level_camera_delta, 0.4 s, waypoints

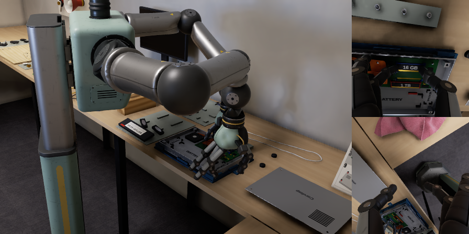R 163 572 875, 0 100 -1, -96 0 -27, 59, tips 0 -39 145, 23 102 129, 0 38 146, -23 103 129. L 217 710 1276, 3 100 -2, 67 -3 -74, 44, tips 0 28 145, 23 -87 140, 0 -34 147, -23 -87 140. Base. Camera 1532, 1 42 91, 100 -2 0

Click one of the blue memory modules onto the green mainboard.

R500500500500500500501t500500500i500500500m500500500r500500500 L500500500500500500504t500507500i500486491m500501500r500486491 B500500500
